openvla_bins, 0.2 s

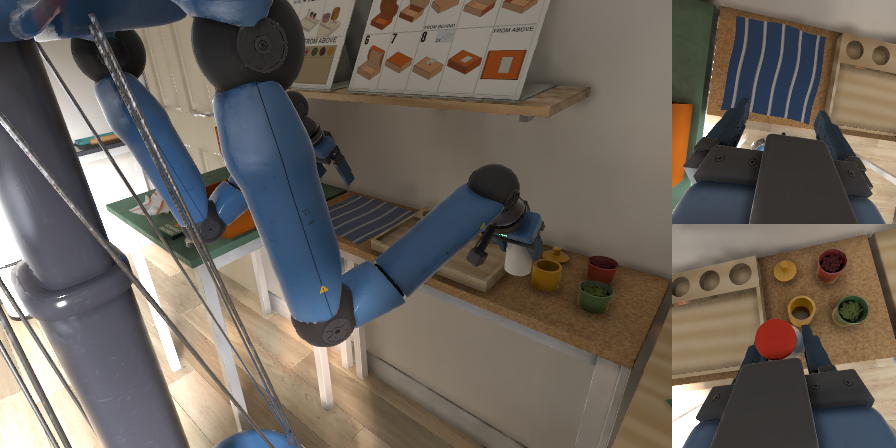R 358 46 797, 52 45 73, 71 25 -66, 49. L -4 -129 1077, 42 59 69, 70 26 -66, 94. Base. Camera 526, -8 -90 -44

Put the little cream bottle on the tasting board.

118 114 161 128 128 128 110 128 128 128 128 128 128 255 128 128 128
